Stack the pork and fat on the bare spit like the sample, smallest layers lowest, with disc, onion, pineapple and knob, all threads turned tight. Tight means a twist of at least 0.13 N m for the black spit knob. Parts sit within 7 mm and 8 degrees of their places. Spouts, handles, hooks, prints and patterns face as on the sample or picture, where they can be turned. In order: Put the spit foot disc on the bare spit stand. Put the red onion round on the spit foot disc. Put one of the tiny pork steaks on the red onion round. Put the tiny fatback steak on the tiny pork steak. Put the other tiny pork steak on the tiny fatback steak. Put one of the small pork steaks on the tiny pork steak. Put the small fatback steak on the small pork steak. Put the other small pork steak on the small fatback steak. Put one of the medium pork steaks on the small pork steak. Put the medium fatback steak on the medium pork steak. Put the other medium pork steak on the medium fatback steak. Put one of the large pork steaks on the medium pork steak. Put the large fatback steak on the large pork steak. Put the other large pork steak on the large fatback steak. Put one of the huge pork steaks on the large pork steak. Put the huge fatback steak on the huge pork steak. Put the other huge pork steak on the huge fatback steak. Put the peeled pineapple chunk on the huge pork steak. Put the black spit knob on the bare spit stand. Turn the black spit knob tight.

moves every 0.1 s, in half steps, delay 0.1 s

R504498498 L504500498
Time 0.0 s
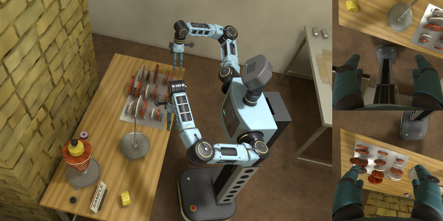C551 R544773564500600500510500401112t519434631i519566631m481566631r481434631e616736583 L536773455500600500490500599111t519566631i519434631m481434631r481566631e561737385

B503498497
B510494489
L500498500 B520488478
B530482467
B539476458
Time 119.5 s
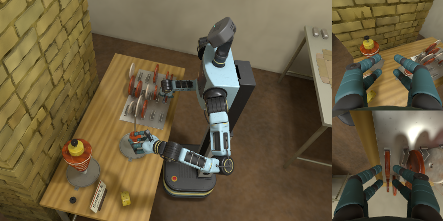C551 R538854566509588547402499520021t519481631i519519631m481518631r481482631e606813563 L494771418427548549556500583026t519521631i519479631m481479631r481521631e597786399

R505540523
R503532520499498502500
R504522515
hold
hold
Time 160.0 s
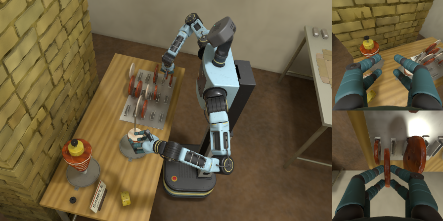C551 R539840611507588548402499517007t519488630i519511630m481511630r481488631e574757641 L494771418427548549556500583026t519521631i519479631m481479631r481521631e598786399

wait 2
R506500519500502500500
R509502539
R513506561
R517508576500502503500
R521512588
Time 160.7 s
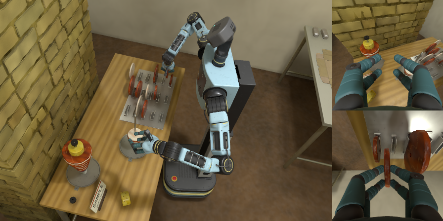C551 R540841618508588547402499518007t519488630i519511630m481511630r481488631e580753642 L494771418427548549556500583026t519521631i519479631m481479631r481521631e598786399

R525514593502502501500
R526518592502502501500
R526522585502502501500e544482500 Le500502500
R524528573
R522532559
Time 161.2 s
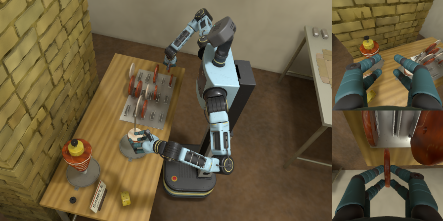C551 R545846637508588547402498520007t519488630i519511630m481511630r481488631e591748643 L494771418427548549556500583026t519521631i519479631m481479631r481521631e597786399

R515538538
R508540516
R503532502
R501522498
hold
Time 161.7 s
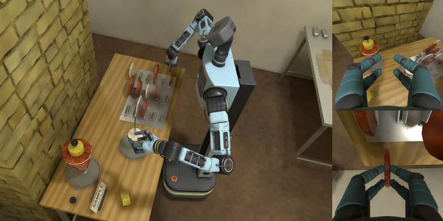C551 R547853644508588547402498520007t519488630i519511630m481511630r481488631e589750643 L494771418427548549556500583026t519521631i519479631m481479631r481521631e597786399

hold
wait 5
R501496498
hold
hold
hold
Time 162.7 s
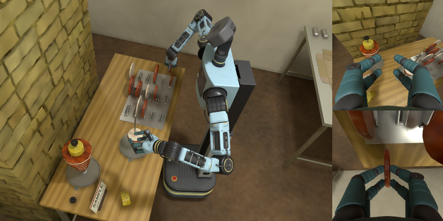C551 R547855644508588547402498520007t519488630i519511630m481511630r481488631e588750643 L494771418427548549556500583026t519521631i519479631m481479631r481521631e597786399

hold
R503502500
R504506498
R502510497
R502512497
R501512498
R503512500
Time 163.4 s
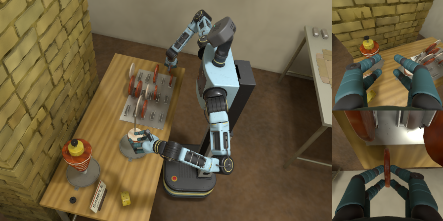C551 R547856643508588548402498520007t519488630i519511630m481511630r481488631e587751643 L494771418427548549556500583026t519521631i519479631m481479631r481521631e597786399

R501512498t500510496i500484493m500482491r500519490
R501510498
R503498500
hold
hold
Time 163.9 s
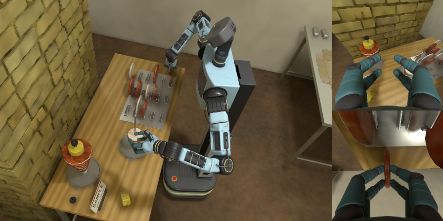C551 R547858643508587548402498520007t519488630i519511630m481511630r481488630e585752643 L494771418427548549556500583026t519521631i519479631m481479631r481521631e597786399

hold
hold
hold
Rt500509497i500485494m500484492r500517492
Rt500504499i500493498m500493497r500508497
R500500500t500499500i500501500m500501500r500499500
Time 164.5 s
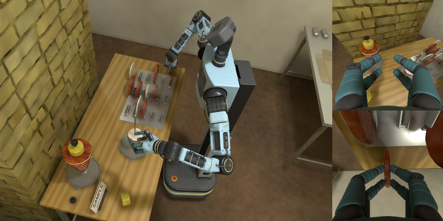C551 R547858643508588548402498520007t519488630i519511631m481511630r481488630e586752643 L494771418427548549556500583026t519521631i519479631m481479631r481521631e597786399

Rt500498500i500503500m500502500r500497500
Rt500496500i500504500m500504500r500496500
Rr500497500
hold
Ri500503500m500503500r500498500
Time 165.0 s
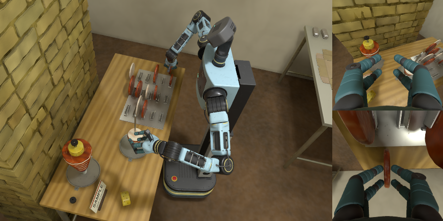C551 R547858643508588548402498520017t519483630i519516631m481516631r481483631e585752643 L494771418427548549556500583026t519521631i519479631m481479631r481521631e597786399

R503498500t500499500i500503500m500503500r500498500
Rt500498500i500503500r500498500
Rm500502500r500498500
hold
Ri500501500
hold
Rt500499501
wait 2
R501494498
R500488493
R500472486
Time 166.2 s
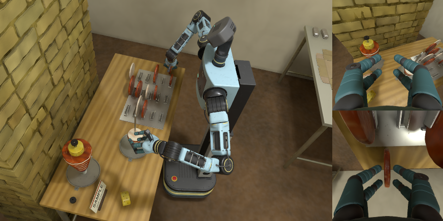C551 R547857643508588548402498520023t519480631i519519631m481519631r481481631e586752643 L494771418427548549556500583026t519521631i519479631m481479631r481521631e597786399

R499458477
R499450474498490496500
R499452474494476488500
R501460478489458480500
R502468484487444474500t500501500i500499500m500499500r500501500
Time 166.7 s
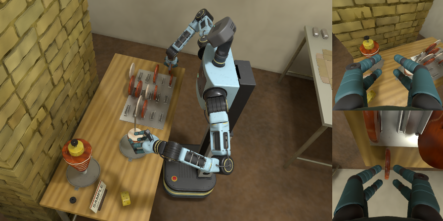C551 R546848638507589546400503508023t519480631i519519631m481519631r481481631e591748643 L494771418427548549556500583026t519521631i519479631m481479631r481521631e597786399

R505476486483434468500
R504480488482426467500
R505484486482420467500
R504486483480418469500
R506488482482416470500
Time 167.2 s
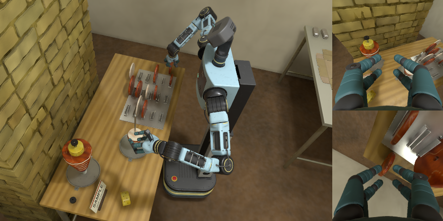C551 R546844635505592538411522459021t519481631i519519631m481519631r481481631e595745642 L494771418427548549556500583026t519521631i519479631m481479631r481521631e597786399

R507490480482416470500e517492497
R505492479482416473500
R505494476481416474500
R506496475482416477500
R506498475483414478500
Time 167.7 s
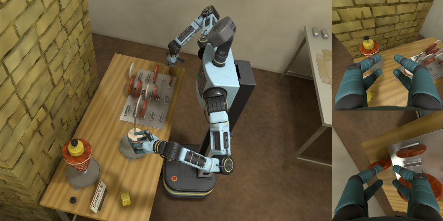C551 R547842630504596527464527411021t519481631i519519631m481518631r481482631e598742642 L494771418427548549556500583026t519521631i519479631m481479631r481521631e597786400

R507500473482414480500
R505502472483414483500
R507504473484414484500
R504508473483414486500
R505510476484414488500e503500500
